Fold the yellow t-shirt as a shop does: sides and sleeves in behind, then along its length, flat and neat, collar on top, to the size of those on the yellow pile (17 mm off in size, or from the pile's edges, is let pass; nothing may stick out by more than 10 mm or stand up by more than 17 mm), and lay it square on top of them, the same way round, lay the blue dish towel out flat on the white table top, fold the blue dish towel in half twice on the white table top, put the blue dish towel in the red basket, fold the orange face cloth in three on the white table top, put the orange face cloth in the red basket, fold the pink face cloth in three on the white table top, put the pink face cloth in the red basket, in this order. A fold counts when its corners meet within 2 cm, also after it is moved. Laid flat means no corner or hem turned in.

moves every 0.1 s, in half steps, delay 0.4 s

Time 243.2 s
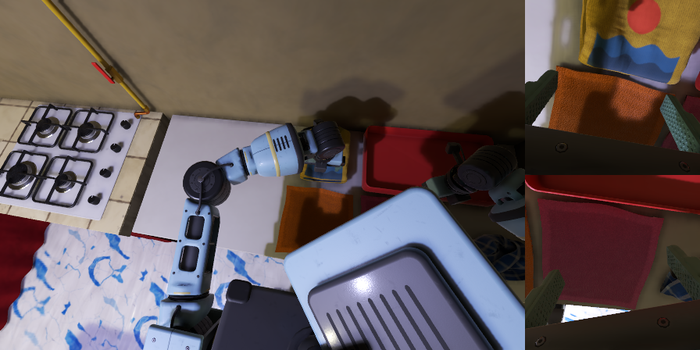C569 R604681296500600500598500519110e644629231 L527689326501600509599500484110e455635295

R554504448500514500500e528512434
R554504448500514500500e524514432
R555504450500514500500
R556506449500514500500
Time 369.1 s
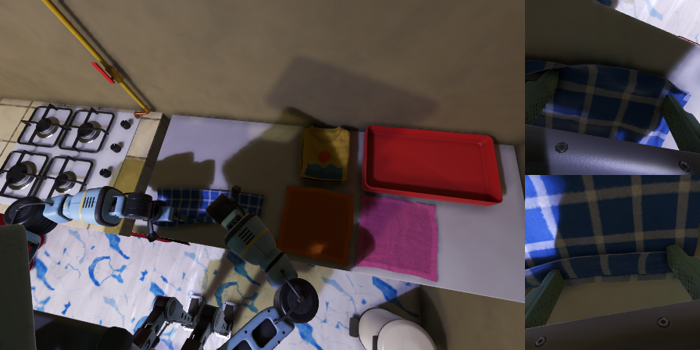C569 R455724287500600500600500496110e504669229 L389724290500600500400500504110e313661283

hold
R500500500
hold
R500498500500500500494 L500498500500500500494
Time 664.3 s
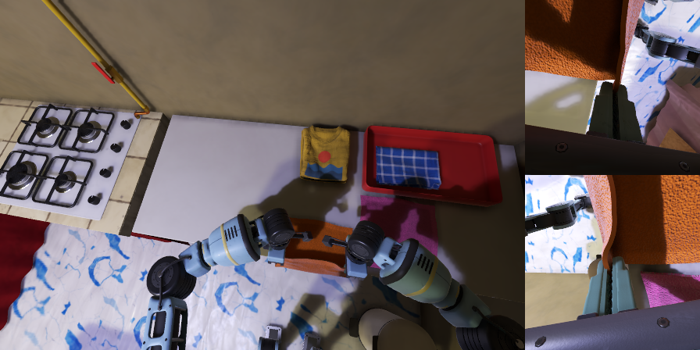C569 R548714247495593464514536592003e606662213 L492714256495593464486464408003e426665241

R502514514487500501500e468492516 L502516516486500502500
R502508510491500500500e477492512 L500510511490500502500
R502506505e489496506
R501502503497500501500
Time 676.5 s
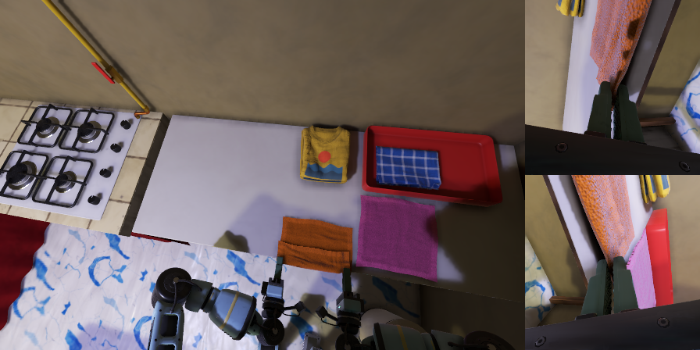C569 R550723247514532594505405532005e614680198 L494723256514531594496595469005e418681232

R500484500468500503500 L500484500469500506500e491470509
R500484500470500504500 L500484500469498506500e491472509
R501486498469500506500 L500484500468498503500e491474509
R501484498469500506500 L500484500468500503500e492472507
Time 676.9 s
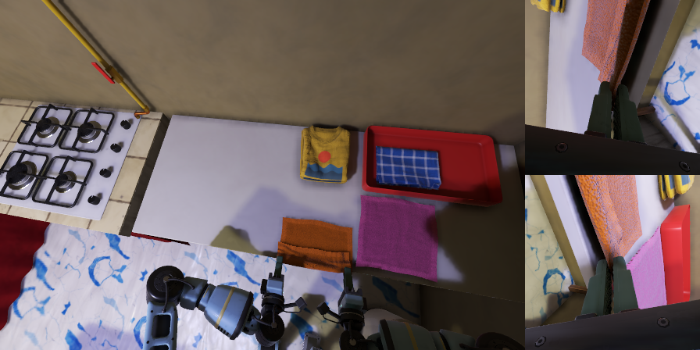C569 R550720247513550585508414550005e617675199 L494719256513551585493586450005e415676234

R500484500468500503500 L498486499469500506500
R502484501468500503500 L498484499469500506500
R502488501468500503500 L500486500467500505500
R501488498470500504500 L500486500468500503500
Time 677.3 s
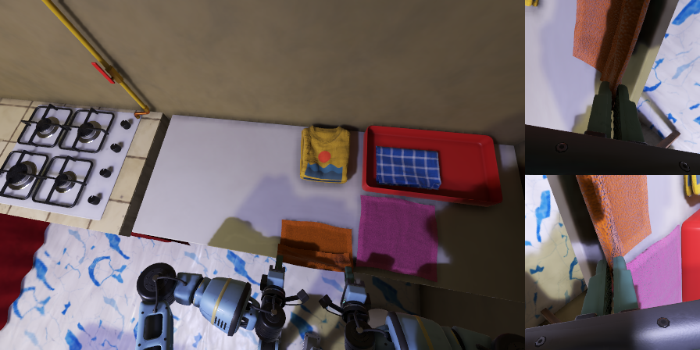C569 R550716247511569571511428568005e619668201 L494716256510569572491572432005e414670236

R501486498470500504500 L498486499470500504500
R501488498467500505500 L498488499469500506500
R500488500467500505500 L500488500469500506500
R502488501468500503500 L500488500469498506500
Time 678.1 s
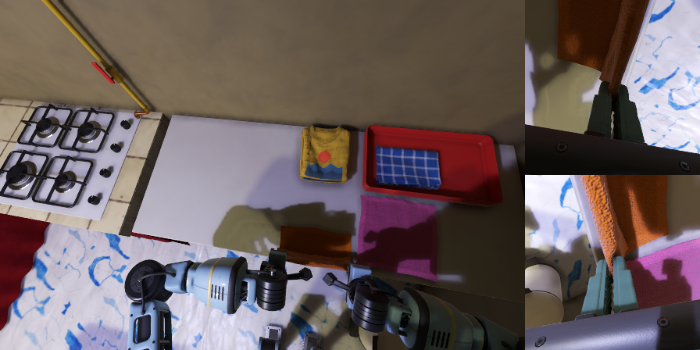C569 R549710247505594533514467593005e619658204 L493710256505594533486533407005e414661239

R501498498491500500500 L501496498490500502500
hold
R500500500 L500500500500500500500
hold
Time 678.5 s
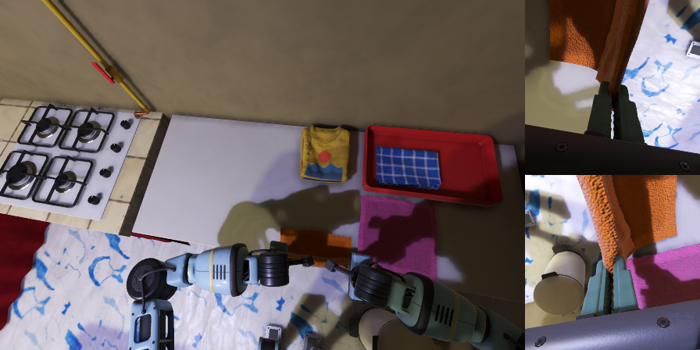C569 R549707247502599512515488598005e617656207 L494707256502599512486512402005e416660240

R500500500
hold
R501500503495500502500 L499500502495500502500
R502500505488500501500 L500500504488500501500
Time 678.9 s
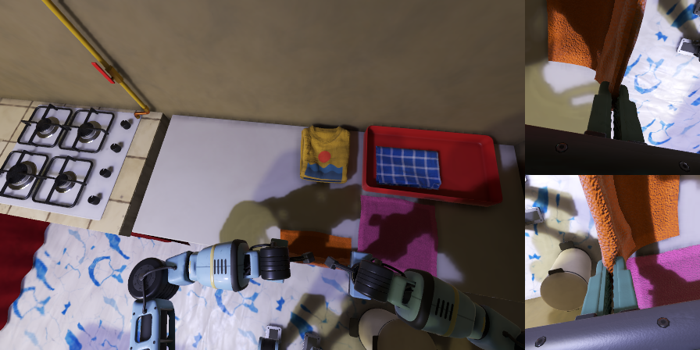C569 R549707247502600508515491599005e616656207 L494707255501600508486508401005e417659240

R503500508484500502500 L501500507484500502500
R502500510479500502500 L501502507480500504500e513492506
R501500512477500503500 L500500509479500504500
R501500513479500504500 L500498511477500503500
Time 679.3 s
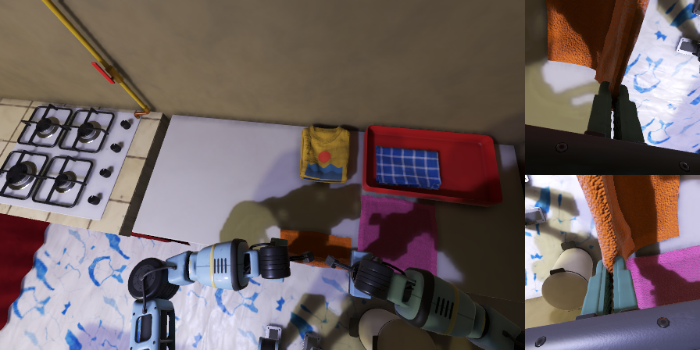C569 R549707247501600507515493599005e616656207 L493707256501600507486507401005e417659240

R502500514479500504500 L500500511477500503500
R503502512477500503500 L501500512479500504500
R502502514477500503500 L501500512478500505500
R503502517478500501500e472494518 L501500513478500505500
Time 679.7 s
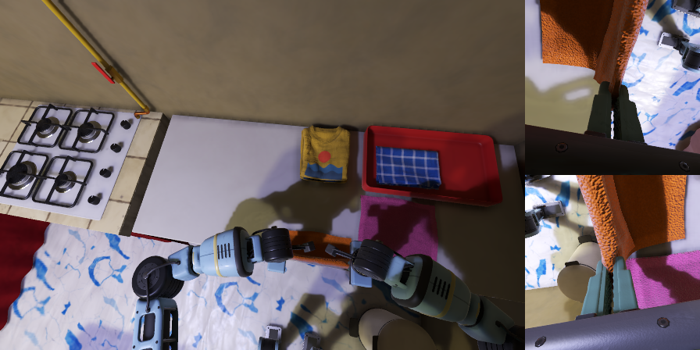C569 R550707250499600491515509598005e613656210 L494707258499600492486492401005e420658241

R504502520479500502500 L502502516479500504500
R504504521479500504500 L501506518479500504500e532492506
R504508521479500502500 L501510518479500504500e535490505
R504512521482500501500e460498519 L502510521481500503500e535490505
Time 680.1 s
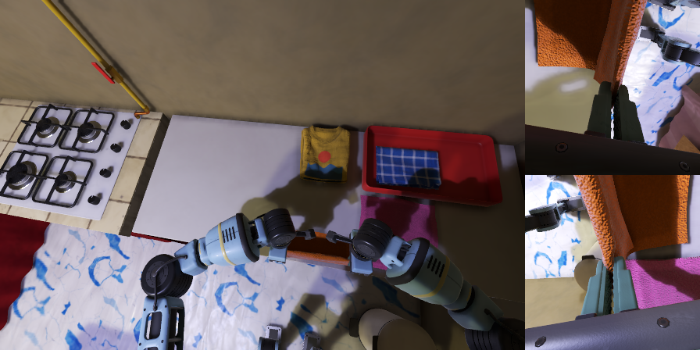C569 R550707253496597474514526596005e608657213 L494707260496597475486475404005e425659242

R504514521484500502500e463490518 L502514521486500502500
R505516522486500502500e461494518 L500516520488500503500
R505516522488500501500 L501516518488500503500
R504518521489500500500 L500518520490500502500
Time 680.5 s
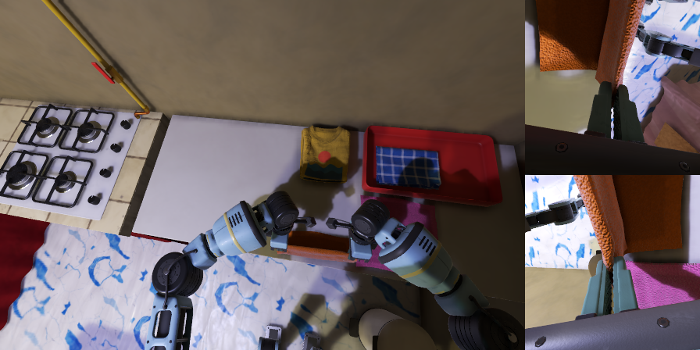C569 R551708257494591460514541590005e601656217 L495708264494591460487459410005e433658243

R504520520491500500500 L500520520490500502500
R504522520491500500500 L500520520492500503500
R506522520494500499500 L501522518495500502500
R505522522494500499500 L500522520495500502500
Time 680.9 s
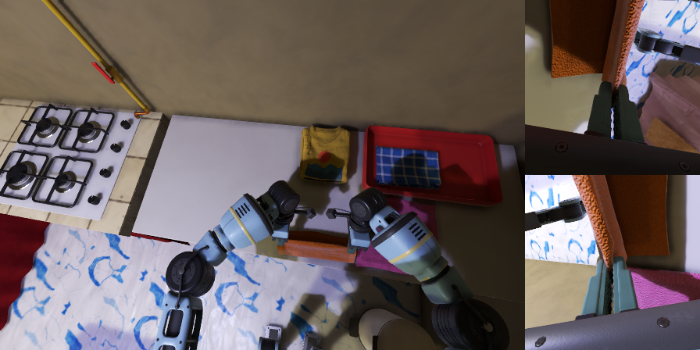C569 R552711262493587452513549586005e592656221 L495711268493587452487451414005e441658244

R503518517 L499518517
R502512510 L499512513
R504506506 L499506506499500502500
hold
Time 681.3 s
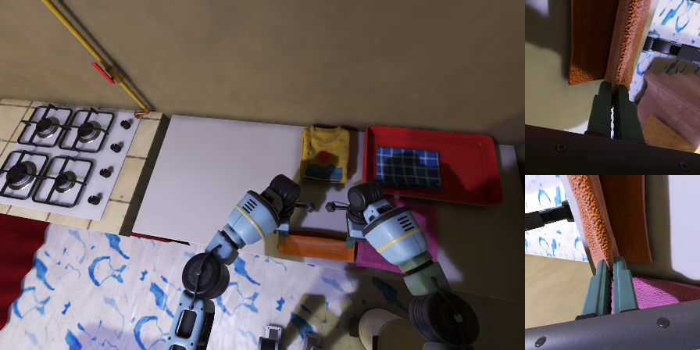C569 R552716267492584446513555583005e581658224 L496716272492584446488446417005e450659243

R503500499498498499500
hold
hold
R502508501 L503506503
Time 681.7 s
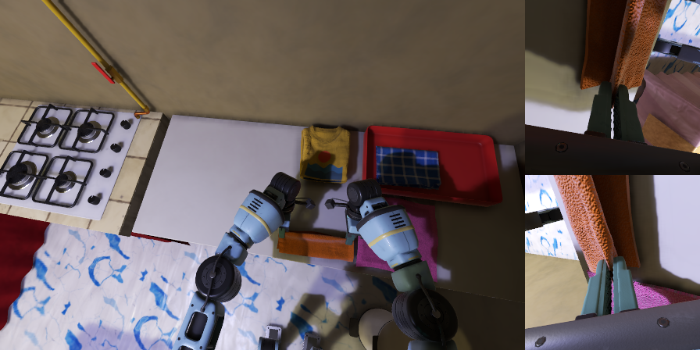C569 R552718269492583445513556582005e573659225 L496718274492583444488444418005e458660241

R502512501 L506512507
R502510501
hold
hold
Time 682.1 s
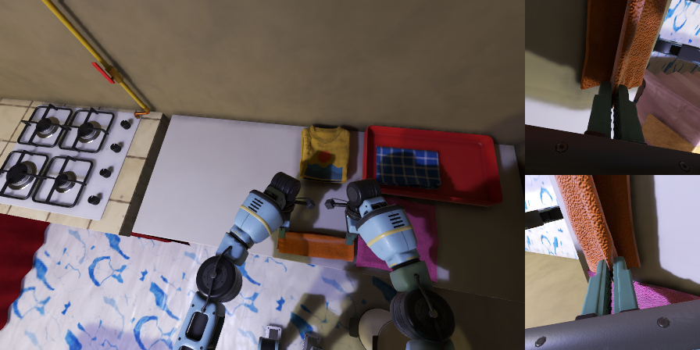C569 R553718269492583444512556582005e571659225 L496718274492583444488444418005e459660241

hold
L500500500
hold
R500500500500500500517 L500500500500502500517
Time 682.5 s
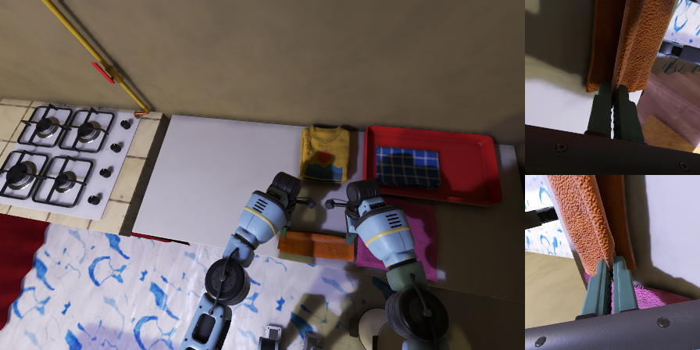C569 R553720269492583444512556582005e569660225 L497720275492583445488444418005e464660240

hold
L501500498500500500500
hold
hold
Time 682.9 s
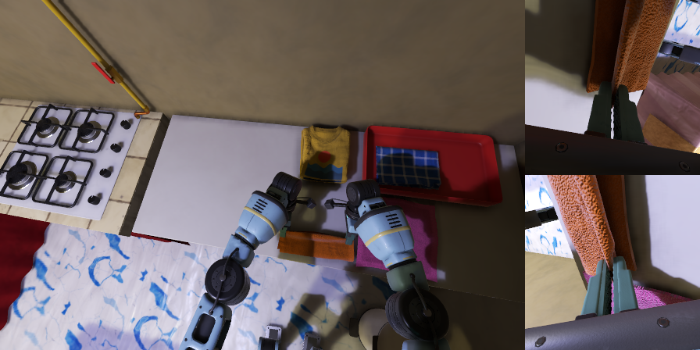C569 R553720269492583444512556582007e569660225 L497720275492583445488444418005e464660240

L500500500
hold
hold
R500494504503500499500 L500494504503500499500
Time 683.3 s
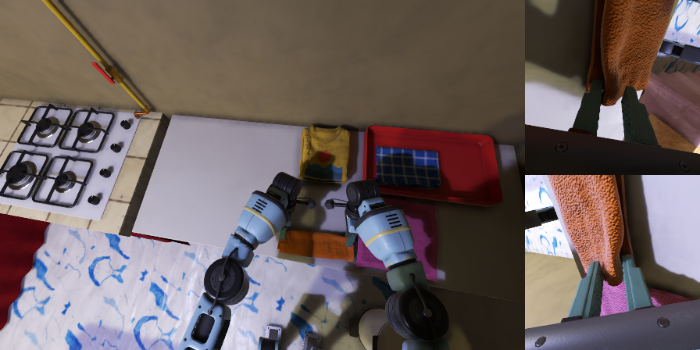C569 R553720269492583444512556582022e569660225 L497720275491583445488444418022e464660240

R502486510507500499500 L501486512505500498500
R502478514513500499500 L502478516512500499500
R504474515519502497500 L503474517516500498500
R502470514521502496500 L502472514521500496500
R502470510524500495500 L501470512524500495500
R501470507526500496500 L499470506526500496500
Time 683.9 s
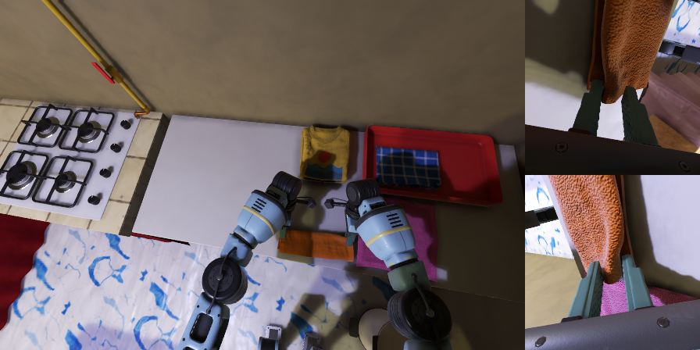C569 R553718270493584446512554583022e571659225 L497718276492584446488446417022e463659240

R500472504527500499500e559474485 L500472504526500496500e439478508
R499478502521500498500 L501478503521500496500e454478505
R499484502513500499500 L502486501515500496500
R500494500507500499500 L502494501
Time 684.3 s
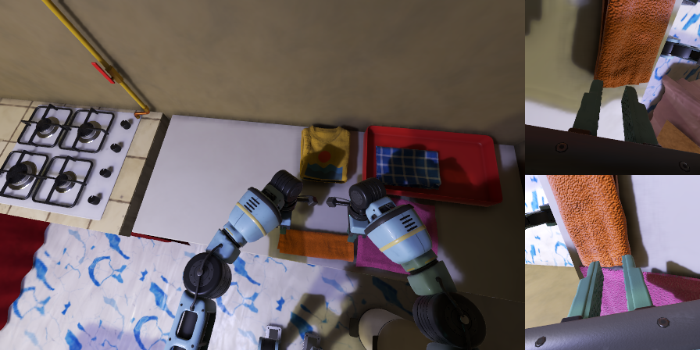C569 R553712273495591460514540590022e584655224 L497712279494591460487459410022e451656243

L501496503503500499500
L500500500
hold
R498500499500500500538 L500500500500500500538
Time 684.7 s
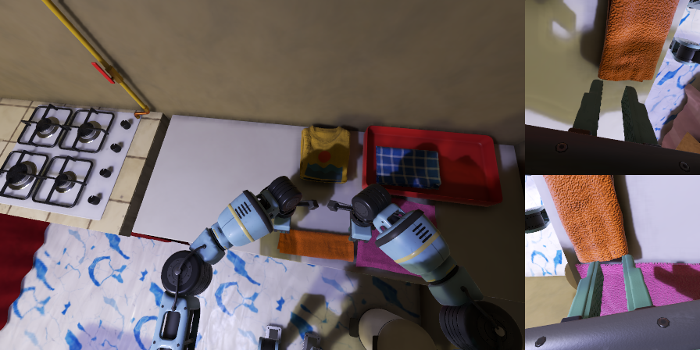C569 R553708273497597475515526596022e594651221 L497708280496597475486475404022e440652245

R496496500507500499500 L503496499507500499500
R494492499516500498500 L505492498516500498500
R489486495523500497500 L508486497523500497500
R487484494528500495500 L513484495528500495500
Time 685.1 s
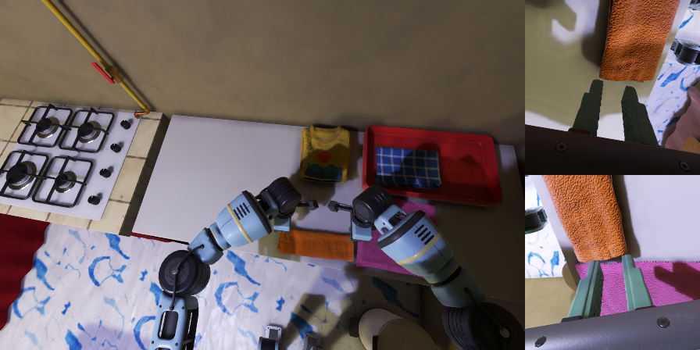C569 R554707273497597476515524596022e595650221 L498707280496597476486476404022e440652245

R485482495532500497500 L513484495531500494500
R485482495532500497500 L513484495533500495500
R486484496532500497500e525482487 L511484496533500495500
R489486495533500495500 L509486495531500494500
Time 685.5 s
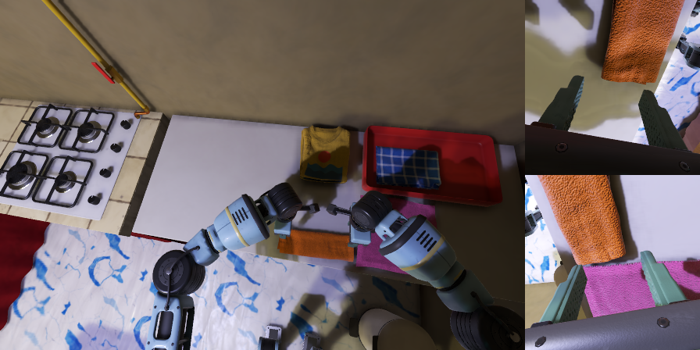C569 R552706273498599484515516597059e599649219 L498706280497599484486484402060e436651245

R491488496533498495500 L506488496530500496500
R491492496530498496500 L506492496530500496500
R495494496530500496500 L505494498531500494500
R497496497532500497500 L502498496533500495500
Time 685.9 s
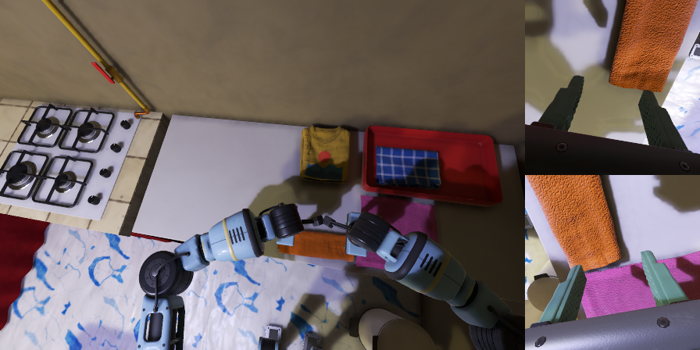C569 R549702272502599510516490598060e606646216 L501702279501599511486511402060e429649244

R499498497533500495500 L500500496533500495500e484496497
R499500497530500496500 L500500496530500496500
R499500497523500497500 L500498496523500497500
R499500497516500498500 L501498498516500498500
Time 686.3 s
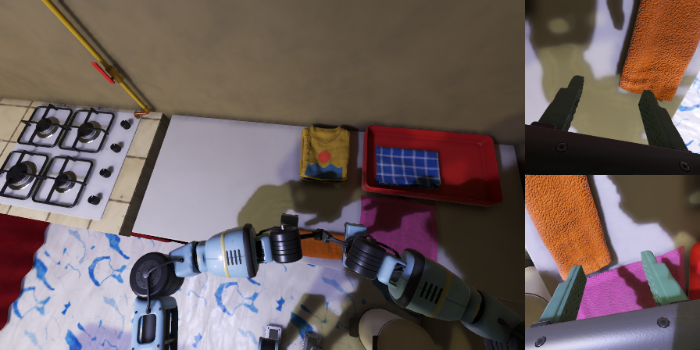C569 R547700271506594534514466593060e610645213 L502700278505594534487534407060e424648244

R499500497510500498500 L500500500509500500500
R501500498503500499500
R500500500
hold
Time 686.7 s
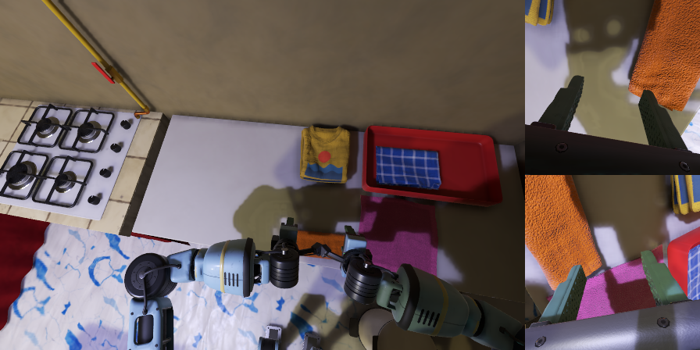C569 R547700270508584553513446583060e613647211 L503700277508584554488554417060e422648243

hold
hold
hold
hold
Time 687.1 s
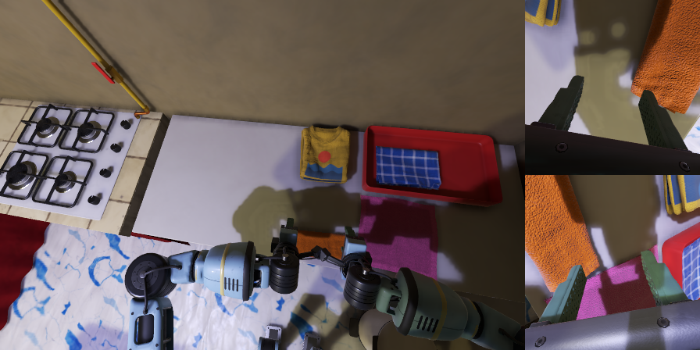C569 R547700270509582556512443581060e613647211 L503700277508582557488557419060e422648243

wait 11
R501510503 L499508502
R501520507 L501520503
R501530512e494506504 L500530504
R501534512e494508504 L500536504
R501536512 L500538504
R501538512 L502540505
R501540512 L502540505
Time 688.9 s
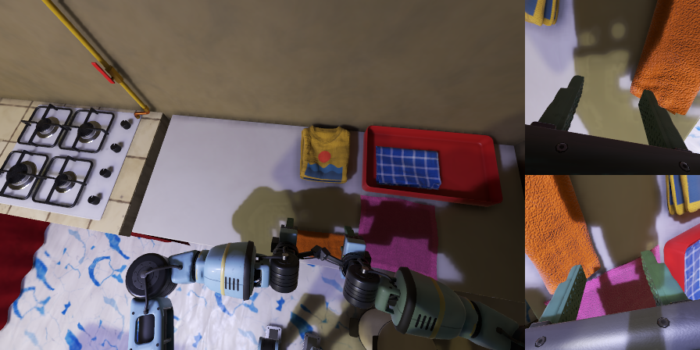C569 R547702271509582556512443581060e613648211 L503702277508582557488557419060e422649243

R503538508 L501538503
R501532503 L499530502
R499520502 L500520500
R498510499 L500510500
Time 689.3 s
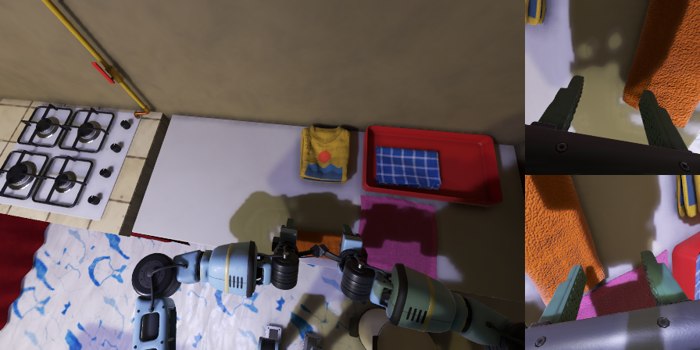C569 R548710273509582556512443581060e612651212 L503710278508582557488557419060e422654243

L500504500
hold
hold
R500502500
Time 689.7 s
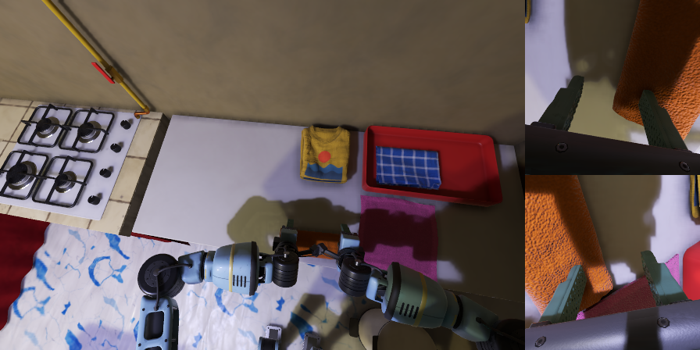C569 R548716275509582556513443581060e611655212 L503716279508582557488557419060e423658242

hold
R501502503 L500502500
R501502503
hold
R499502502
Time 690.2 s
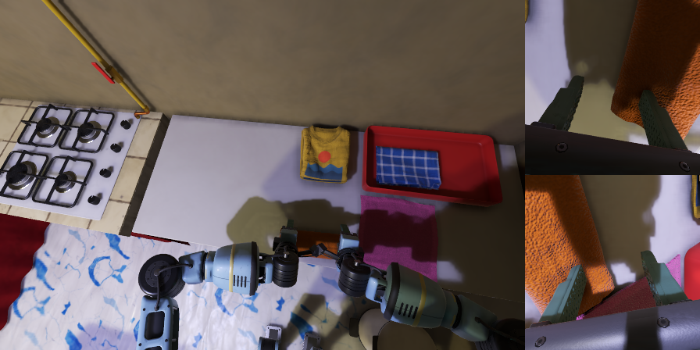C569 R548717274509582556512443581060e611655212 L503717279508582557488557419060e423658242

L501502503
hold
R502502501
L500500500
hold
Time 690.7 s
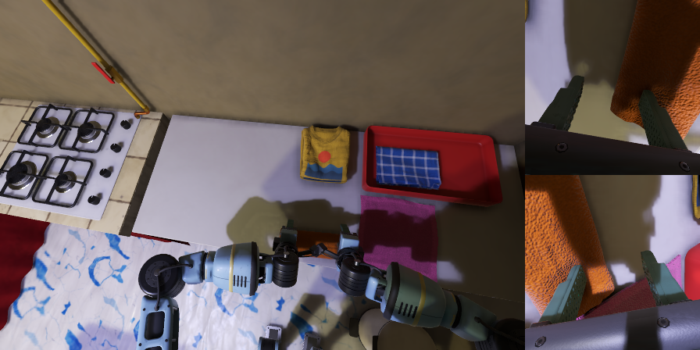C569 R548717275509582556512443581060e610656212 L503717279508582557488557419060e423658242

hold
R500502496 L500502496
R499500488 L498502490
R496500479 L497500483
R496500474 L496500480
